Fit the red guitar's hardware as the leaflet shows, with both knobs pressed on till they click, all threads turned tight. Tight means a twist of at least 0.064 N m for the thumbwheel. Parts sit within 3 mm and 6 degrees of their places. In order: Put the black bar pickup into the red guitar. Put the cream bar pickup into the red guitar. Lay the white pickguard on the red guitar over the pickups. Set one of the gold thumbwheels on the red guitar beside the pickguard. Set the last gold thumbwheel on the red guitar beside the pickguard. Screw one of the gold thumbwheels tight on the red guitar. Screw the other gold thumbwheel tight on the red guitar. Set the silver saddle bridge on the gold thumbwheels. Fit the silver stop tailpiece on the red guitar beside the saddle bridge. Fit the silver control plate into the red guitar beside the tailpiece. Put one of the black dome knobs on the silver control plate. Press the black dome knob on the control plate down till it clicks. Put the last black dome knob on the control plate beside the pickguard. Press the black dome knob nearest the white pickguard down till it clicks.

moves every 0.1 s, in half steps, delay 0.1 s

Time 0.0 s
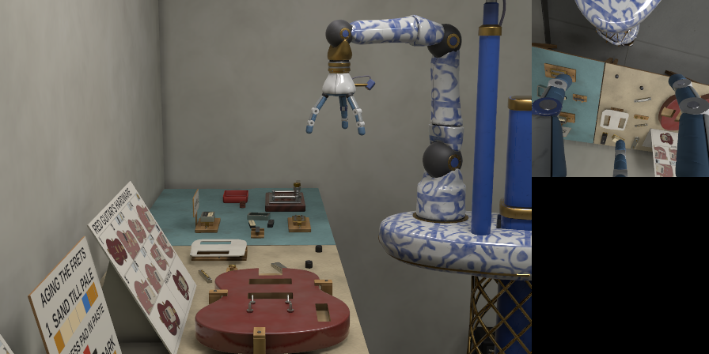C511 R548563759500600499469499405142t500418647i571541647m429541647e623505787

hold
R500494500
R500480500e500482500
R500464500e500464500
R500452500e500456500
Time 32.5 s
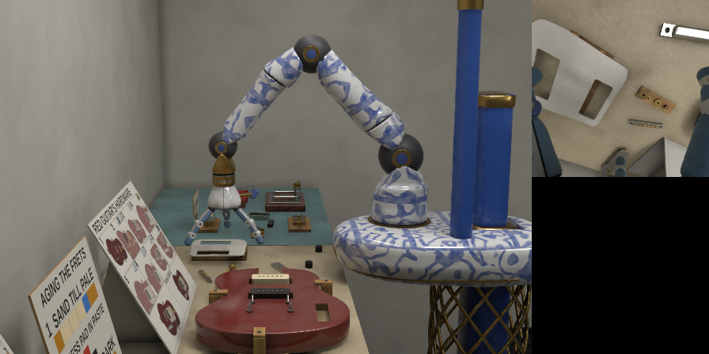C511 R470633732500600500500500400142t500394629i592554631m408553632e527513726

R469506575500500500500
R480508552e484522520
R488512528
R496510509
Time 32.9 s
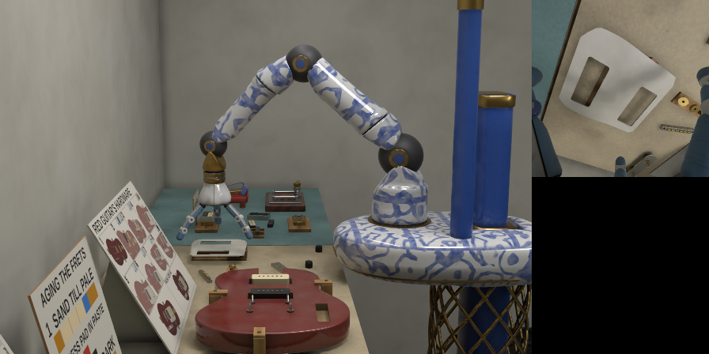C511 R464635749501600499501499400142t500394629i592554631m408553632e522519734

hold
R500500500
hold
hold
R503504499
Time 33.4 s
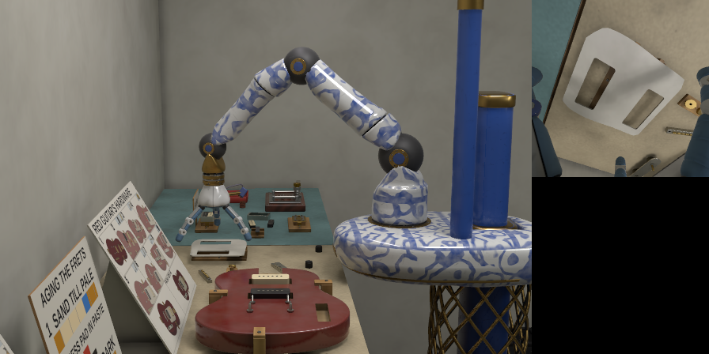C511 R463636750500600500500500400142t500394629i592554631m408553632e521520735

R508510498
R511520498499502502500
R510528499
R504528501
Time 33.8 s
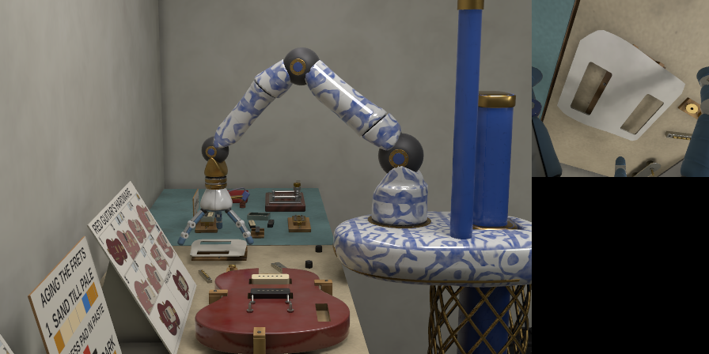C511 R465639750500600500500500400142t500394629i592554631m408553632e521520735

R503524499
R503516499
R500508500
R500504500
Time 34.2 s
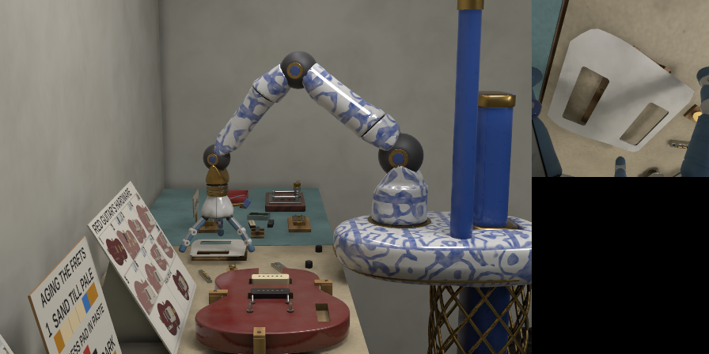C511 R465644750500600500500500400142t500394629i592554631m408553632e519522736

hold
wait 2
Rt500506505i495497503m504498502
Rt500511509i490494507m509495506
Rt500512510i490494508m510494507
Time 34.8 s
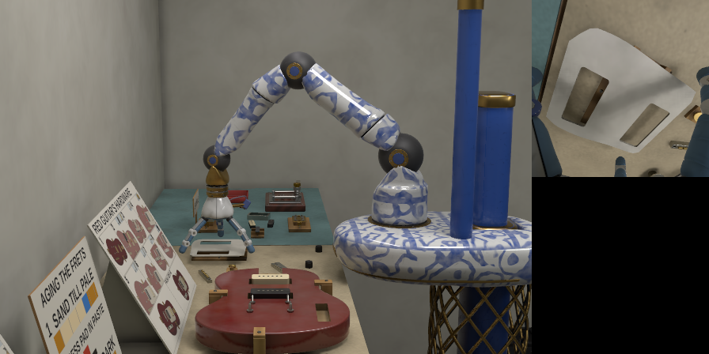C511 R465644750500600500500500400142t500395630i591553632m409553632e519523736

Rt500511508i491494507m509494507
Rt500504503i495497504m506497504
Rt500504503i496497504m505497504
Rt500501500i497498502m502499501
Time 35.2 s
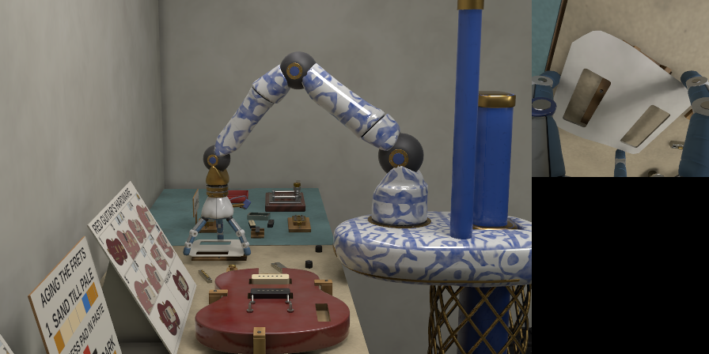C511 R465644750500600500500500400142t500408640i581546640m419547640e519523736

Rt500504501i492496503m506496503
Rt500505502i491495504m508495504
Rm508496504
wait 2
R500492500
R500482500i492497504
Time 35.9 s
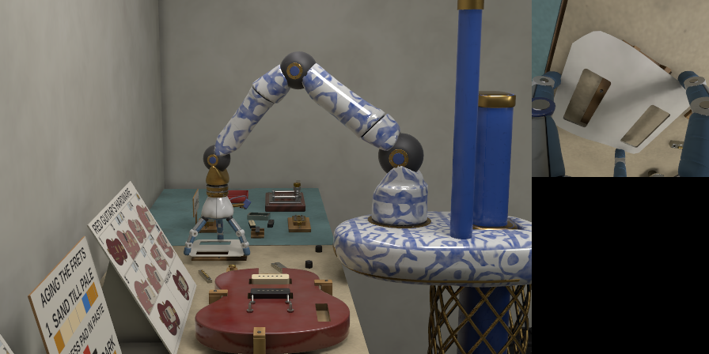C511 R465644750500600500500500400142t500409641i579545641m420545640e519523736

R503468495
R510456485
R519452465
R532454442
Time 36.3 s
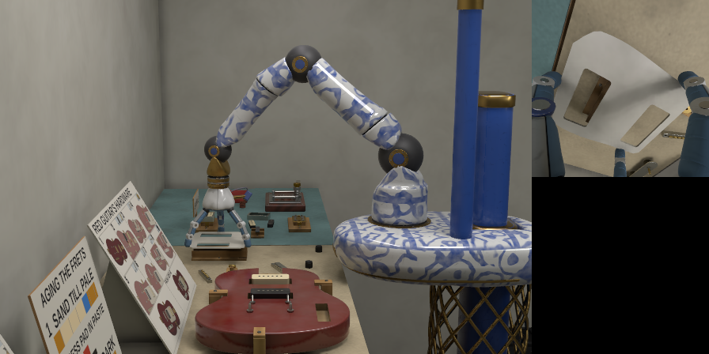C511 R467636748499600500499500400142t500409641i579545641m420545640e523519734

R542466422503500499500
R551478409
R555488404
R555494404
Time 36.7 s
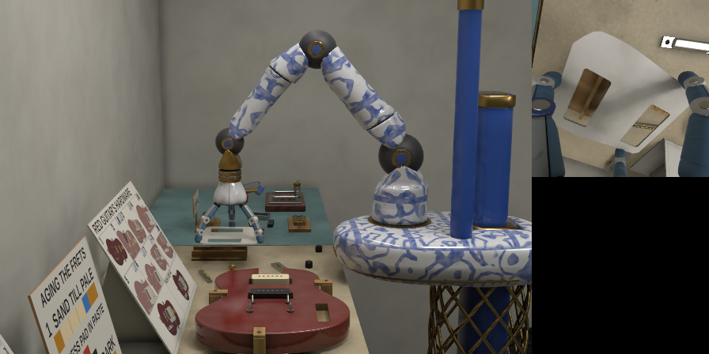C511 R476630731499600501499501400142t500409641i579545641m420545640e531509725

R552498400
R548500400501498498500
R545500397
R542498398
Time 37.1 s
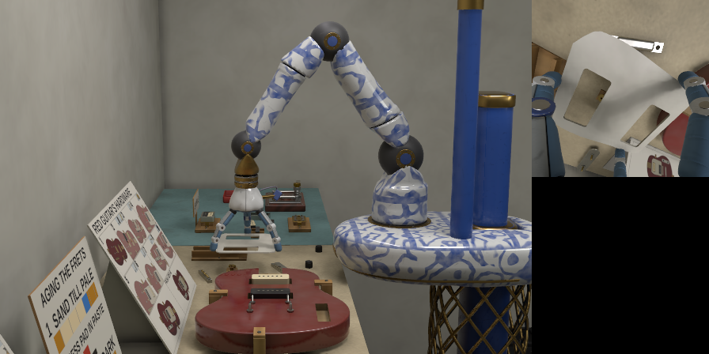C511 R487630709499600502500502400142t500409641i579545641m420545640e537504715

R539498396
R534500395501500498500e515498445
R531500393e512502443
R526500392
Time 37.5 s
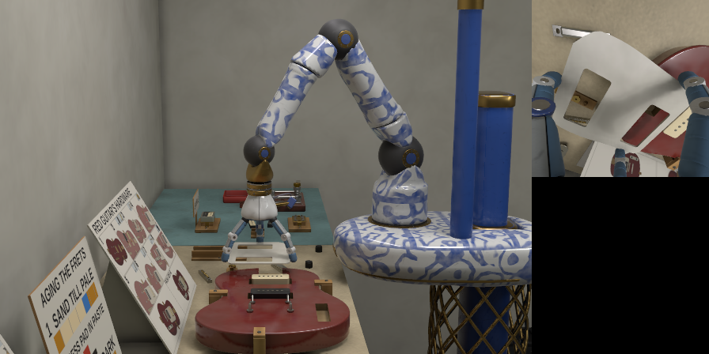C511 R495630687500600503500503400142t500409641i579545641m420545640e541503704

R525500391
R522500392
R521500401i493497503m508497504
R520500412500498500500
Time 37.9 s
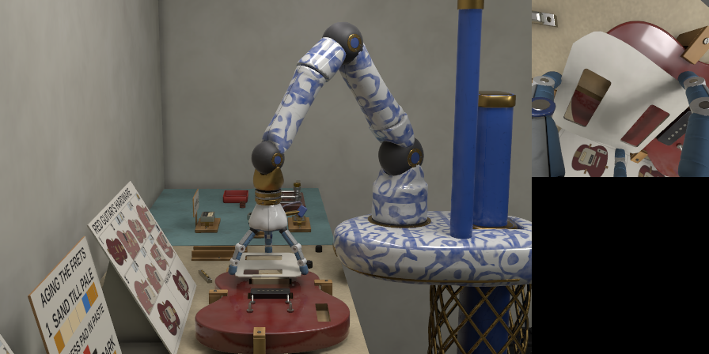C511 R500630663500600503500503400142t500409641i579545641m420545640e543505693

R516502429
R511504445500500500500
R506506466
R504508483
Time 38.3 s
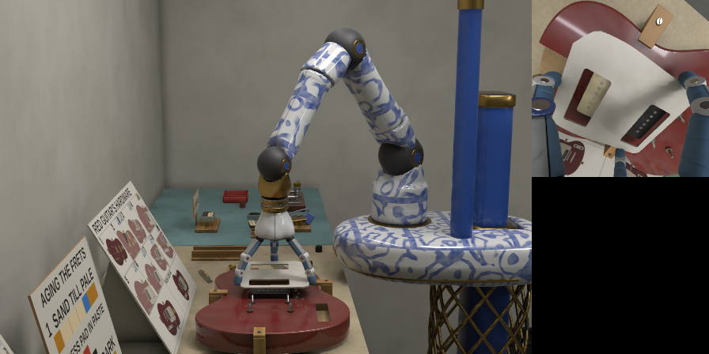C511 R503631649500600504500504400142t500409641i579545641m420546640e543508684

R502506494
hold
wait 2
R499502502
R499504502
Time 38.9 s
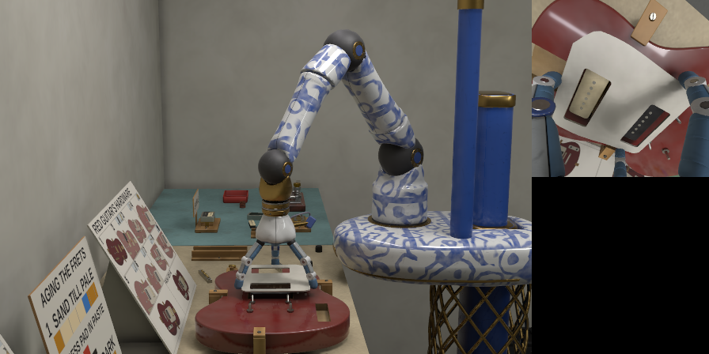C511 R503632648500600504500504400142t500409641i579545641m420546640e543509683

R501506503
R501504503500498500500
hold
hold
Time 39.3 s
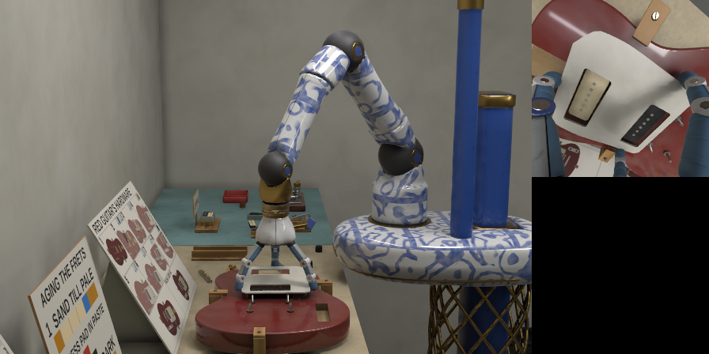C511 R503633648500600504501504400142t500409641i579545641m420546640e542510683

R500502500502502501500
R500504500
R501506498
R502506501
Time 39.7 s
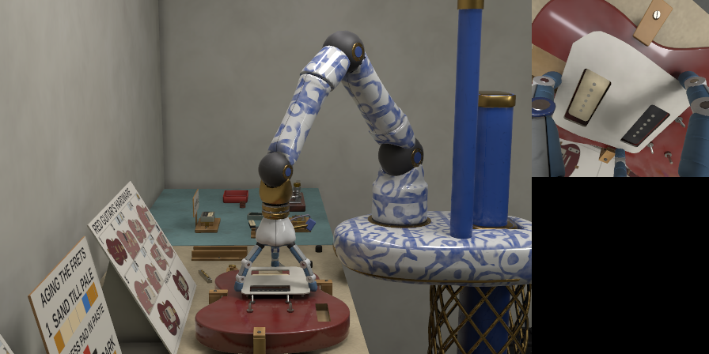C511 R503633648499600504500504400142t500409641i579545641m420546640e542510682

R501504503
R501502503
R501502503497500501500
R500504500496500499500
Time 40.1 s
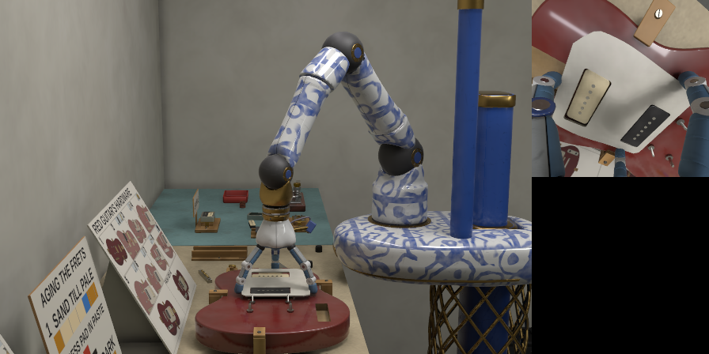C511 R503634648499600504500504400142t500409641i579545641m420546640e542511682

R500504500494500501500
R500504500494500501500
hold
hold
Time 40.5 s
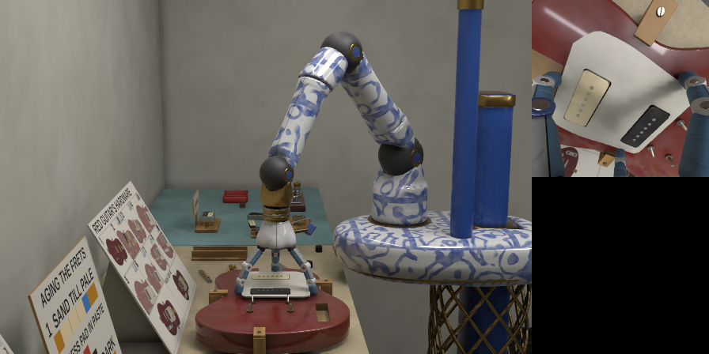C511 R503636648499600501500501400142t500409641i579545641m420546640e541510683

hold
Rt500502501i496498502m504499502
Rt500499500i500500501m500500501
Rt500499499i501501499m499500499
Rt500498499i501501499m499501499
Rt500498498i502501498m498501498
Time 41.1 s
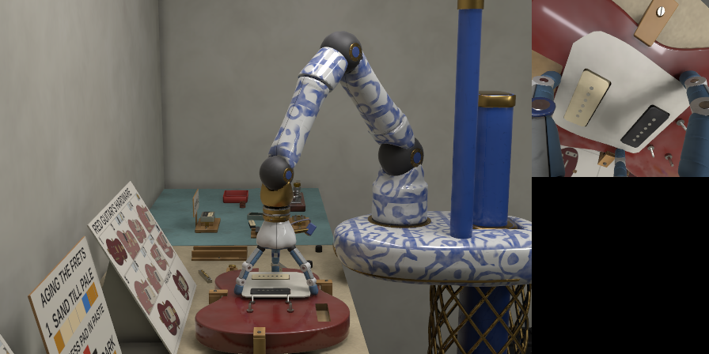C511 R503636648499600500500500400142t500408640i580546640m419546640e541510683

Rt500496497i503502497m497502497
Rt500492493i507504494m493504494
Rt500492494m494504495
hold
